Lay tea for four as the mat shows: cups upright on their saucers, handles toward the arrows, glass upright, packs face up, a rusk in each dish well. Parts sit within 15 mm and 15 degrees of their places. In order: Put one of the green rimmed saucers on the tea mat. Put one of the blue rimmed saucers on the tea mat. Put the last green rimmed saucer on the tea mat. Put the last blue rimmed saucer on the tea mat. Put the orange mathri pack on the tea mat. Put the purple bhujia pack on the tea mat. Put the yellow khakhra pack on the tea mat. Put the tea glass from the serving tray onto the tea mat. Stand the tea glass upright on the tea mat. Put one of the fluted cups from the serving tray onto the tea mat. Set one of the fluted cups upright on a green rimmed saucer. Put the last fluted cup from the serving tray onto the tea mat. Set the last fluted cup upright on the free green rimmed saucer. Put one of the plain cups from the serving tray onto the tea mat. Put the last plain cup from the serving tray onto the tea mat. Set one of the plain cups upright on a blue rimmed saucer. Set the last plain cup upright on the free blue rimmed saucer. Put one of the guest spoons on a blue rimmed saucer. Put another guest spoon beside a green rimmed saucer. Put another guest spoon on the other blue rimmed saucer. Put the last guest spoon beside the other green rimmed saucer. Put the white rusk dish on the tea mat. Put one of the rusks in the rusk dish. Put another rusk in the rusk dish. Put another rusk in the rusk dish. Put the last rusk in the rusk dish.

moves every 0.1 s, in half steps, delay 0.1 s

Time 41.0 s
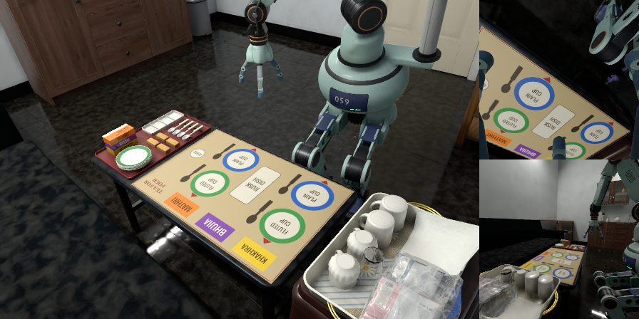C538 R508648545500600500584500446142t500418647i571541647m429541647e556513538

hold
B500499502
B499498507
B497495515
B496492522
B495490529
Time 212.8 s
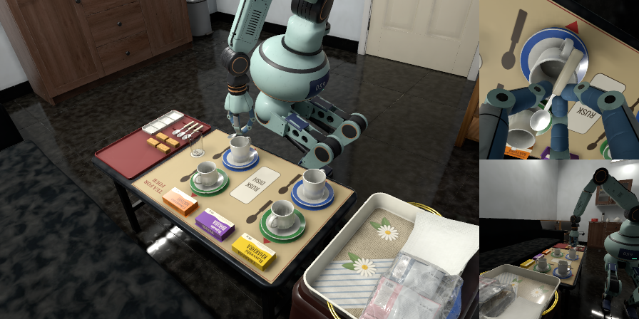C538 R493674504500600500570500428005t500484647i509506645m496503646e532536528

R586526417500502498500
R586530417500502498500
R586532419
R585536421498502500500
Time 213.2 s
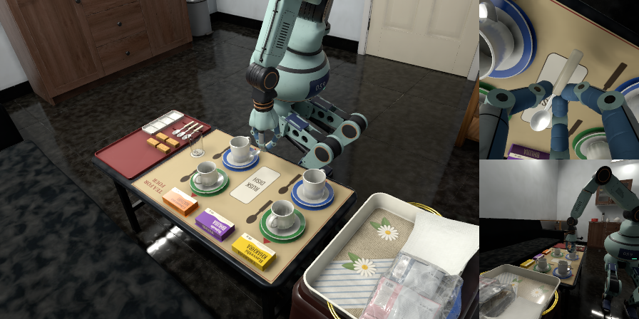C538 R513680486500600501569501427005t500484647i509506645m496504646e544543519

R581542422
R567556436498502498500i498494497
R540570462
R517566483
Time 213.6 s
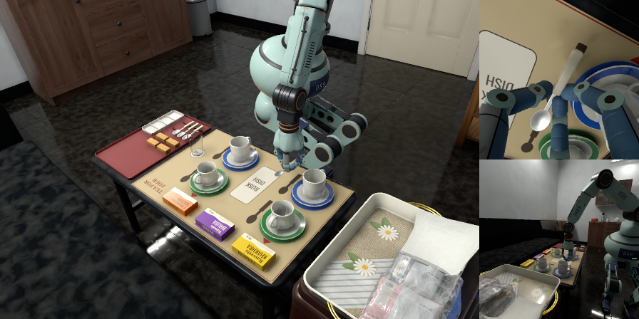C538 R527694473500600500568500426005t500484647i509505645m496503645e551555511

R505548493
R500528498
R498512500
hold
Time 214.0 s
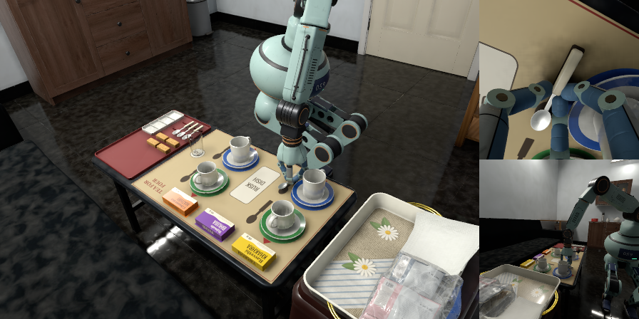C538 R527700472500600500568500426005t500484647i509505645m496503645e551560508

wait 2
Rt500506497i499497499m501496498
R500500500500502500500t500499500i499500500m501500500
Rt500498500i502501500m498501500
Rt500496500i504502500m496502500
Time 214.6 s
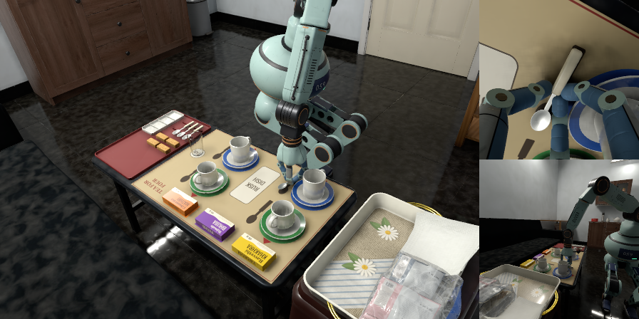C538 R527700472500600500567500426008t500482647i510506645m495504646e551560508

Ri503501500
hold
Rt500502500i501501501m493503501
R500494500t500503499i502501501m493503501
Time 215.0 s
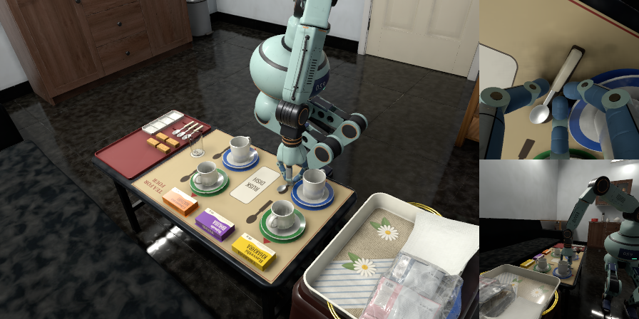C538 R527700472500600500567500426015t500479647i513507645m491506646e551560508

R500474500m494503501
R497448505i502501501
R483422517m498501500
R466408533500498500500
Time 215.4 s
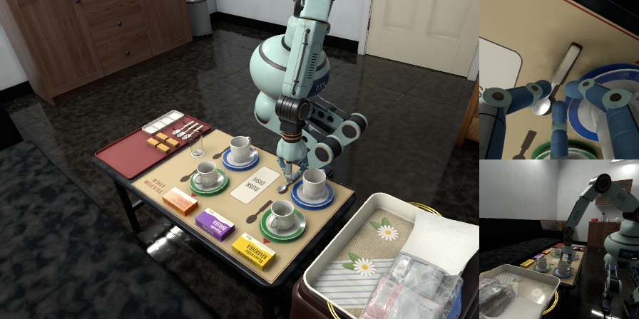C538 R526689474500600499567499426019t500482646i515508646m485509647e551551512

R439424556
R418450574502498500500
R410472582502496500500
R408484586502496502500
